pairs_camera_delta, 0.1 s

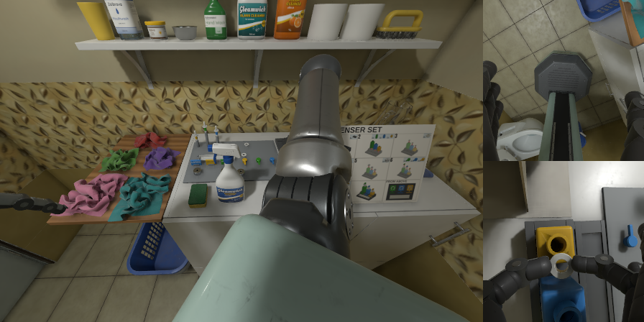R 314 -91 745, -20 95 22, -97 -16 -19, 17, tips 0 -21 130, 23 81 144, 0 15 131, -23 78 145. L -392 133 260, 0 74 68, 49 -59 64, 126, tips 0 76 145, 23 -74 147, 0 -74 147, -23 -74 147. Base. Head -61 42. Camera 1406, 0 -74 -68

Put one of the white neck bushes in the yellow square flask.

R: position x=+0 y=+4 z=-3 grip=-15 thumb thumb_x=+0 thumb_y=+5 thumb_z=-2 index index_x=+0 index_y=+0 index_z=+0 middle middle_x=+0 middle_y=-8 middle_z=-4 ring ring_x=+0 ring_y=+1 ring_z=+0 | L: position x=+0 y=+0 z=+0 rotation rx=+0.1 ry=+0.0 rz=+0.0 | base forward=+0 left=+0 turn_left=+0.0
